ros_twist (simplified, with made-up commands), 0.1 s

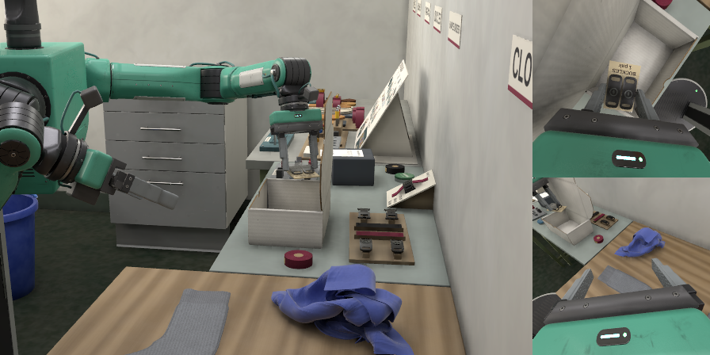R 386 -572 218, 78 36 -51, 48 -86 14, 110. L 653 -55 125, 8 -33 -94, -98 -18 -2, 55. Base. Camera 512 -1534 513, 4 96 -27, 100 -4 0

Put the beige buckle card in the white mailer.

right_twist: {linear: {x: 0.000, y: 0.000, z: 0.000}, angular: {x: 0.00, y: 0.00, z: 0.00}}
right_gripper: {position: 0.110}
left_twist: {linear: {x: -0.068, y: -0.209, z: -0.002}, angular: {x: -0.01, y: 0.06, z: 0.29}}
left_gripper: {position: 0.051}
cmd_vel: {linear: {x: 0.000, y: 0.000}, angular: {z: 0.00}}
